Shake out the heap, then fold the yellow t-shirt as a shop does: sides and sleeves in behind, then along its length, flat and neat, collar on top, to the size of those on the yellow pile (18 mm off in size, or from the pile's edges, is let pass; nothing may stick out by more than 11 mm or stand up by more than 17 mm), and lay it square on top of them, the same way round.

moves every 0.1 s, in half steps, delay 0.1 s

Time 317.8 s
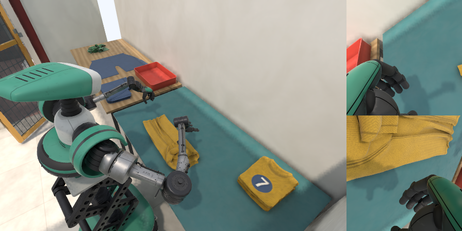C542 R527701437573562529435548559038t515520624i521573625m504573625r487574621l472576609e500662329 L454705519500600500427500432039t515480624i521427625m504426625r487426622l473424609e356687488

R455510460493532562500e494500483
R457502463492528555500e495500485
R460496469492524551500e496500487
R463492471494522546500e494502487
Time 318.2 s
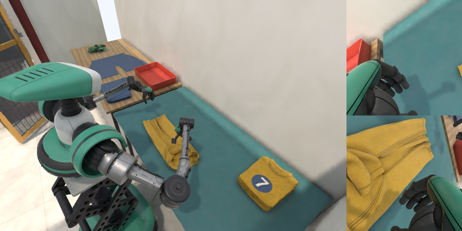C542 R515704428541591511435520574038t515520624i521573625m504573625r487574621l472576609e499663325 L454705519500600500427500432039t515480624i521427625m504426625r487426622l473424609e356687488

R468488476493518539500e495498489
R472488480492514533500e498496492
R477488485494512528500e499498494
R483490488495510522500
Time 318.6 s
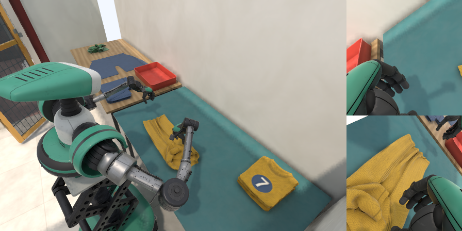C542 R507702422513599503442505581038t515520624i521573625m504573625r487574621l472576609e498662322 L454705519500600500427500432039t515480624i521427625m504426625r487426622l473424609e356687488

R487492493498506514500
R493498495497504508500
R496500497
hold
